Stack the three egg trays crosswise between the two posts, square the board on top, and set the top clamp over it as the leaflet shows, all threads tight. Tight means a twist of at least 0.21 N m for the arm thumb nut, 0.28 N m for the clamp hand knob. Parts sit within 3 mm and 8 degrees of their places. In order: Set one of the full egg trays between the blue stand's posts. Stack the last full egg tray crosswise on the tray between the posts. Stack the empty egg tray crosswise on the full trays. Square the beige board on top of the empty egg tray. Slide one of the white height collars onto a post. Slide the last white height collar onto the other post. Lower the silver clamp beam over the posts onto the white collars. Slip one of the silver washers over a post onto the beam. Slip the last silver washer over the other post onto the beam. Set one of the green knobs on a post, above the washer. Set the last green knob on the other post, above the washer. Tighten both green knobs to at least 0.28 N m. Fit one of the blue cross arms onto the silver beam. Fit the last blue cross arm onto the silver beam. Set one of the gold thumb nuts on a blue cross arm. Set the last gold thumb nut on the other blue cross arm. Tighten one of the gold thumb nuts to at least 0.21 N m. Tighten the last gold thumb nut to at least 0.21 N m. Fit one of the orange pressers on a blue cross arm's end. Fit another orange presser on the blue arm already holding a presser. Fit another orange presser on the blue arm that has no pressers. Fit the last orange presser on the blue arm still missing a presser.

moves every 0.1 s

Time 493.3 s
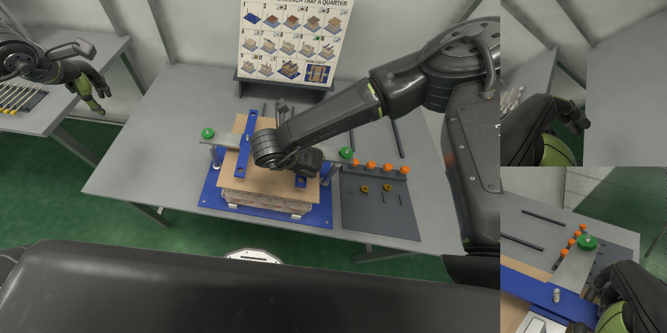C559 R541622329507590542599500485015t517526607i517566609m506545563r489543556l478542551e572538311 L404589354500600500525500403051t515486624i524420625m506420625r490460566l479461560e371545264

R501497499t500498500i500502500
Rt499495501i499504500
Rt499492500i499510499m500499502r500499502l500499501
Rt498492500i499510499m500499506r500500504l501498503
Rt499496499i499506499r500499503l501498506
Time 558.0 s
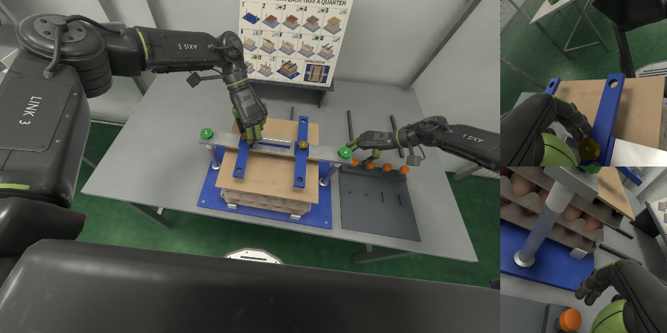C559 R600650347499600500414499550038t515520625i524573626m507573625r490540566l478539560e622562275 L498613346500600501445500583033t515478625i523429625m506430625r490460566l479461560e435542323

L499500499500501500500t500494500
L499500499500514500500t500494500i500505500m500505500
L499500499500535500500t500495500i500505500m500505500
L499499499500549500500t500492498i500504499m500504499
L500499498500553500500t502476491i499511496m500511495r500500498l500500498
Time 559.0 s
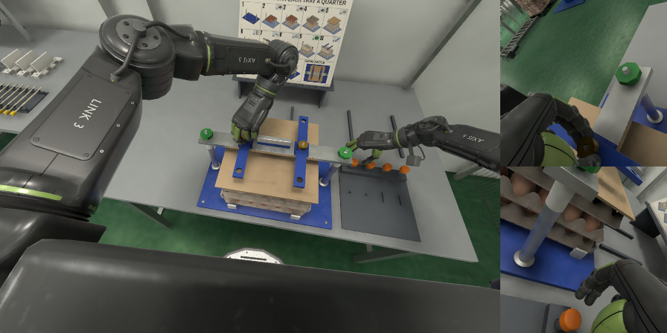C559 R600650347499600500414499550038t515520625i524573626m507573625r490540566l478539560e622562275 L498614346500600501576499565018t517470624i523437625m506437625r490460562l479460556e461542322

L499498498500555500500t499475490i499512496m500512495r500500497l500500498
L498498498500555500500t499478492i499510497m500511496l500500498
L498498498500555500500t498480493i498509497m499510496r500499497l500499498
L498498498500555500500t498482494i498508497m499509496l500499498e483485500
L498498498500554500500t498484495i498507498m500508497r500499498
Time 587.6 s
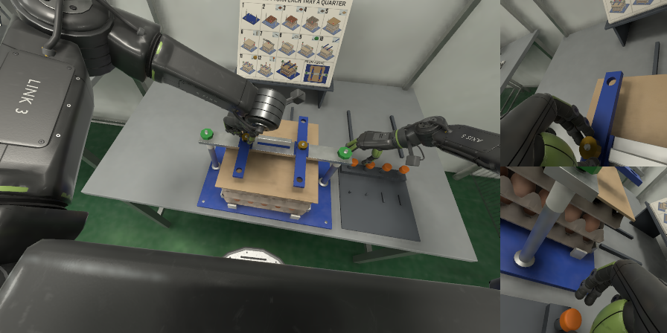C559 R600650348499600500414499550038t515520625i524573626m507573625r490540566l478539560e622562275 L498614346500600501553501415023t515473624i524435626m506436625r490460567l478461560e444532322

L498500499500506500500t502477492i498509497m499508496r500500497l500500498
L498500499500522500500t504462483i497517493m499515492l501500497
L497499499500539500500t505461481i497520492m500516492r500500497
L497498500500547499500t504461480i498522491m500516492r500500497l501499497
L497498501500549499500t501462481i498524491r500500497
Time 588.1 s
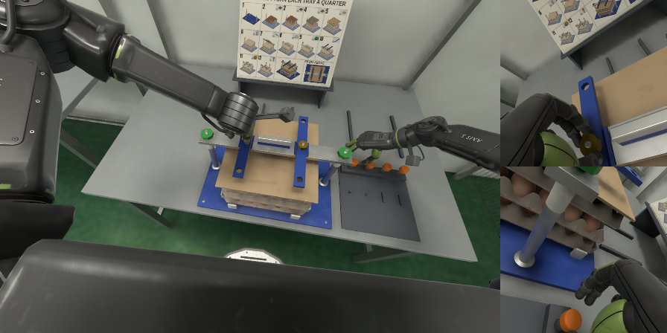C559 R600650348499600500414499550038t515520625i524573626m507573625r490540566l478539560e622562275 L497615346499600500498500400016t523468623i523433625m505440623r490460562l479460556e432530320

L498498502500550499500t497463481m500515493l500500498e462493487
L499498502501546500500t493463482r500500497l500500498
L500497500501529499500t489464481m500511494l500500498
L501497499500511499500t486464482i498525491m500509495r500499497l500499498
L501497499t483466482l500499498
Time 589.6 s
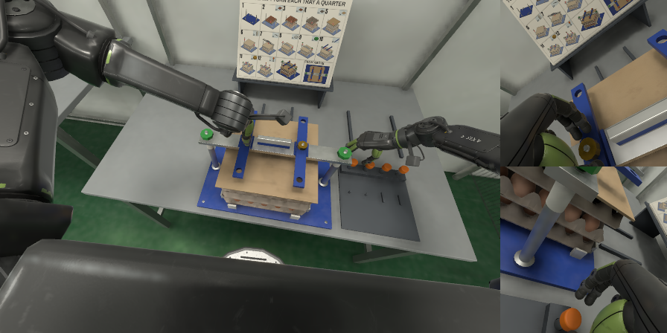C559 R600650348499600500414499550038t515520625i524573626m507573625r490540566l478539560e622562275 L498614347500600501503501400035t518478624i523428625m506427624r490460562l478460556e427532320

L497498499500449500500t496500501r500500502e543507509
L497499498500453501500r500500502
L498499497500470501500i500500501m500501500r500500502l500500501
Lr500500502l500500501
L498499499r500500502
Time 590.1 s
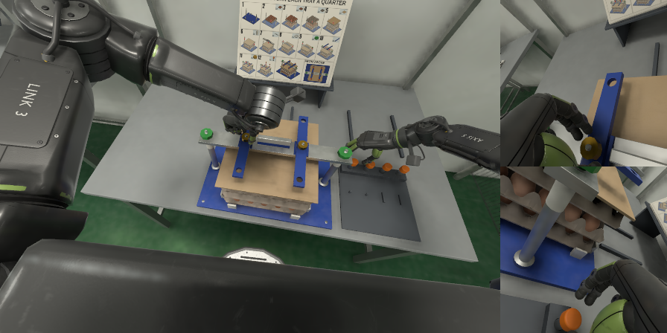C559 R600650347499600500414499550038t515520625i524573626m507573625r490540566l478539560e622562275 L498613346500600501554500416034t515478625i524429626m506429625r490460565l478460559e441535322

hold
L499500499500497500500t500493500i500506500m500506500l501501501
L499502499500487500500m500511500
L500503499500478500500t500493499i500507499
L500502500500484501500t500499500i500507500
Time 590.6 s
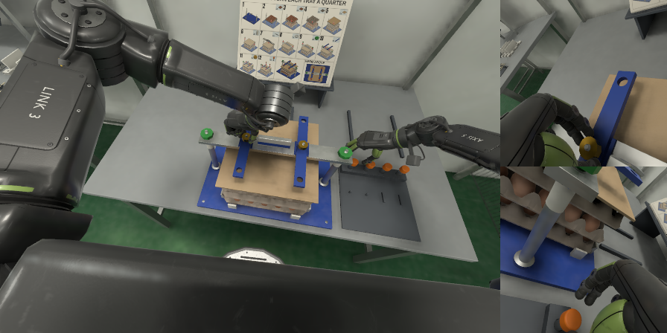C559 R600650348499600500414499550038t515520625i524573626m507573625r490540566l478539560e622562275 L498614346500600501570501429022t515473625i524435626m506436626r490460566l479461560e445537323

L499500499500495500500t501489497i499505499m500503498l500500499
L499500498500501500500t503473490i498512496m499511494r500500497l500500498
L499500498500506500500t505459480i497518492m499518490l500500497
L498499499500522500500t504466486i498516494m499515493r500500497l501500497
L496499499500539500500t503471488i498515494m500514494r500500497
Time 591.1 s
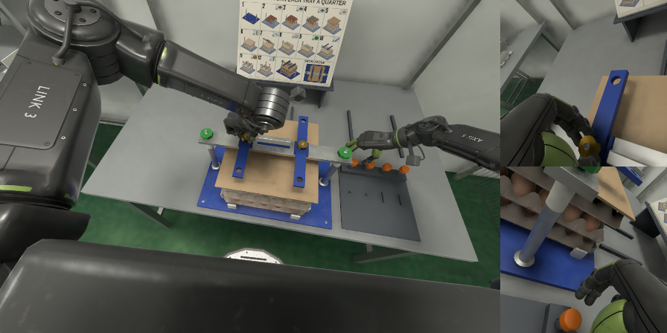C559 R600650348499600500414499550038t515520625i524573626m507573625r490540566l478539560e622562275 L498614346499600500554501416017t519470624i524436625m505438624r490460563l479461557e443536323

L496499500500547499500t501467485i497518493m500515493r500500497l501499497
L496499500500549499500t498463483i497519493m500515493
L497498501501550500500t494461481i497522492m500514493r500500497l500500498
L498498501501547500500t490462481i498523491m501511494l500500498e463492488
L499497501501529499500t490464483i498523491m501507496r499499497l500500498
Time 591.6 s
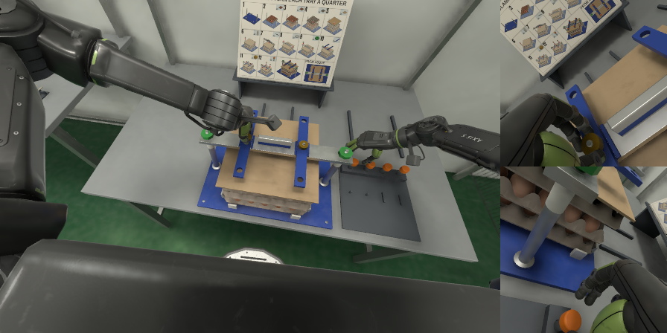C559 R601650348499600500414499550038t515520625i524573626m507573625r490540566l478539560e622562275 L497615347499600501472501404013t526468624i525434626m505445622r491460559l479460553e423532318

L500498500500511499500t488468485i498520493m501503498l500499498
Lt485472488i495518494m501501499
L501497500t483475490i496516495m501499500r500499499l500499499
R499500499 Lt489482493i497512496
R500505499500500499500 Lt496494498i500505499m501500500
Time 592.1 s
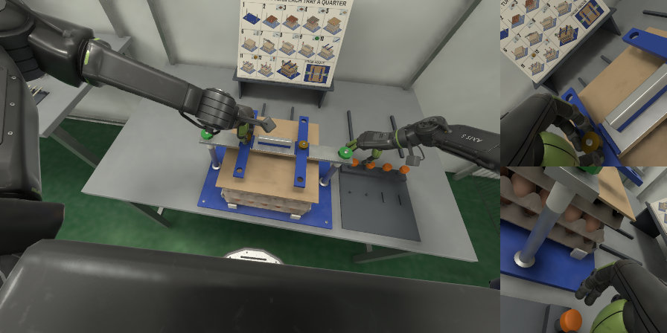C559 R600650348499600500414499550038t515520625i524573626m507573625r490540566l478539560e622562275 L497615347499600501468500405014t525468624i525432626m505445622r490459557l478459551e421531318

R501510498500500498500 Lt502501500i501500500m500499500r500501500l500501501
R501513498 Lt501503500i501498500m500497500
R500512498 L501495500t500504500i500496500m500495500
R499507499 L500489499500500500500t494511500i499491499m500484502r500500502l501501502
L500484498t490511500i498496499m501481502r500499505l501501505
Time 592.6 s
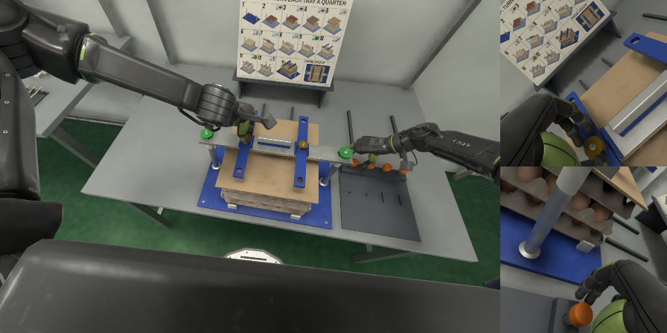C559 R601656347501600500414501550038t515520625i524573626m507573625r490540566l478539560e620566276 L497612347500600501468501405031t524477624i525426626m505434624r490460558l479461553e420530317

L499489498t490507500m501486502r500500505
L498495499t494501500m501496501
Lr500500502l500500502
Li500501500r500500502l500500502
Lr500500502
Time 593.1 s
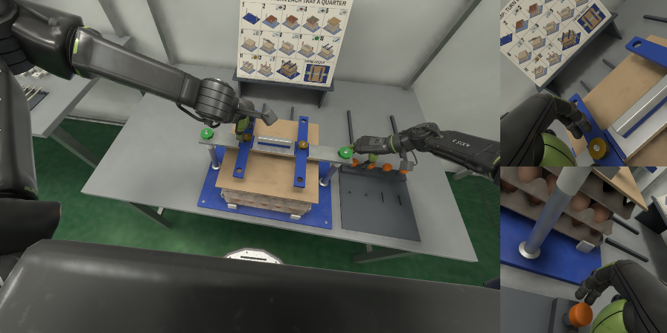C559 R601656347501600500414501550038t515520625i524573626m507573625r490540566l478539560e620566276 L497610347499600501468500405039t516480624i524427625m506426625r490460564l479461558e420528316

Lr500500502l500500502
L500500499t499500500r500500502
hold
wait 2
Rt500505500i500494500m500490501 Lt500506500i500493500m500494500
hold
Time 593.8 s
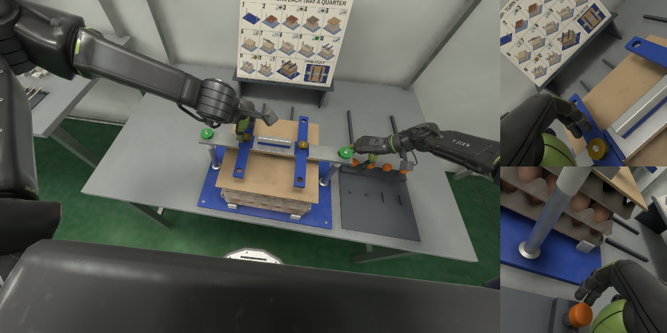C559 R601656347501600500414501550032t515522625i524571626m507569626r490540566l478539560e620566276 L497610347499600501468500405044t515482624i524424625m506423625r490460566l479461560e420528316

Rt500505500i500494500m500495500
Rt500505500i500494500m500497500
Rt500505500
Rt500505500m500498500
Rt501508498i499496499m500495498r500500499l501500499
Rt501515495i499492497m499492496r500500497l501500497
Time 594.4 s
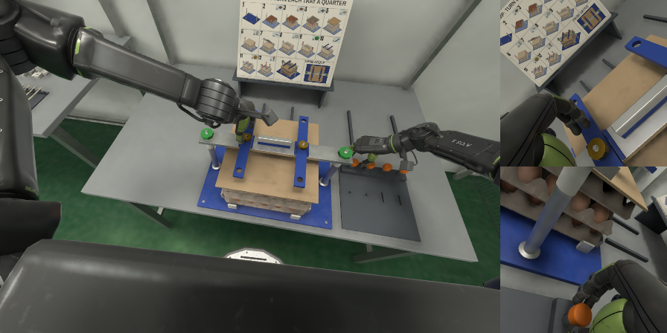C559 R601656347501600500414501550022t515527625i524564626m507565626r490540566l479539560e620566276 L497610347499600501468500405051t515486624i524420625m506420625r490460566l479461560e420528316

L499494499
Rt501513497m499491497r500500497l501500497 L498487499
R499494499t501515496i499492498m500491497r500500497l501501497 L488484500500498500500
R499486499t502519494i498490497m500489496 L470486502500495500500
R499475499500499500500t502519494i498491497m500490496r500500497l500500498 L453492503500492500500
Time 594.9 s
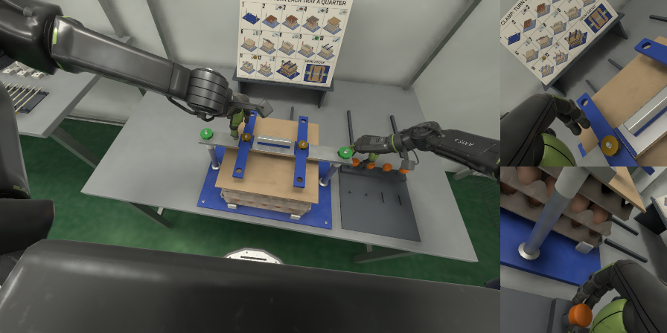C559 R601654347501600500414500550020t515528624i524562625m506564625r490540561l479540555e621564276 L491605347499600501471500404051t515486624i524420625m506420625r490460566l479461560e414525313

R498464499t501517496i499493498m500491497r500501497l500500498 L440496505500490500500
R499453499500498499500t501515496m500492497l500500498 L435498505500490500500e450513469
R499441499500496499500t501514496i499494498r500501497l500501498 L434499505500489500500e451518465
R496434500500495500500t501512497i499495499m500493498 L435500505500489500500e454523462
R491432501499495500500t501509498i499496499m500494498r500501498l500501499 L434499505501489500500
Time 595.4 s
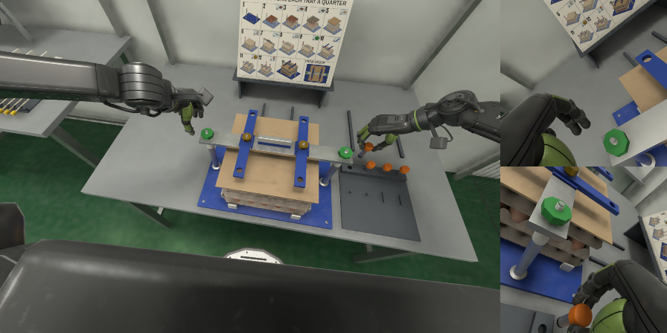C559 R600628347501600501411501545020t515528624i524562625m507564626r490541557l479540552e626550271 L458604351500600500491500400051t515486624i524420625m506420625r490460566l479461560e388533295

R479438505499495500500t501508498m499495498l500501499 L434499506501489501500
R463448510500495500500t501507498i499497499r499501500l500501500 L435499506500489501500e474518461
R449459515500494500500t500506499m500496498r499501501l500500501e484480523 L434498506500488500500e477520462
R441473517499494500500r500500502l500500502e478483531 L435499506500489500500
R437482520500495500500t500510498i499496499m500495498e473487535 L439499506500490500500
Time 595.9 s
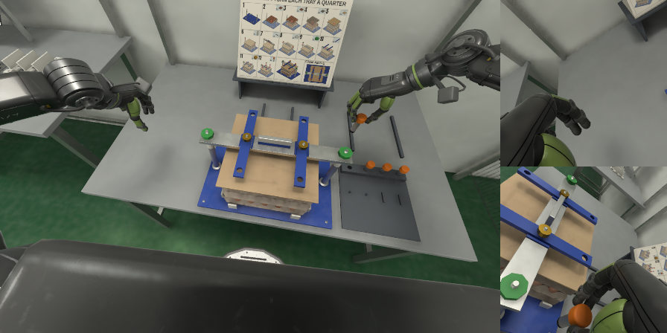C559 R579603354501600500407501536021t515527625i524562625m506564625r490542558l478541552e621539279 L423604354500600501512501401051t515486624i524420625m506420625r490460566l479461560e374543273

R435489520500496500500t501512497m500494498r500500499l501500500 L446499504500490500500
R436491519500496501500l501500499 L458498503500492501500
R436492518500496501500t501510498r500501498 L472498501500495501500
R436493518500496500500l500501499 L485498500
R435492518501495500500t500509498m499495498 L494498500501499501500
